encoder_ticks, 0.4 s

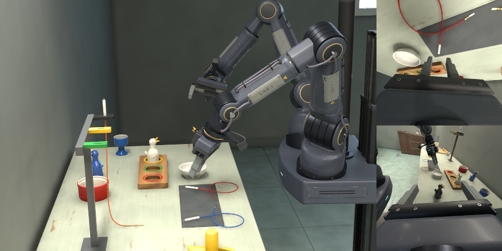R joints -2 22 -17 114 69 76 27, 428 -85 159, 14 97 -19, 96 -9 26, 110. L joints 52 12 33 109 -12 34 -38, 463 353 63, 42 -15 -89, 34 94 0, 34. Torso joints 388. Camera 411 2031 715, 4 -96 -29, -100 -3 -3
2029,2301,1854,3342,2839,2915,2357,110,2642,2188,2425,3284,1917,2437,1617,34,388

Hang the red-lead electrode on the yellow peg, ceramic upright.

2028,2301,1854,3342,2839,2915,2357,110,2637,2193,2421,3287,1911,2431,1622,34,388
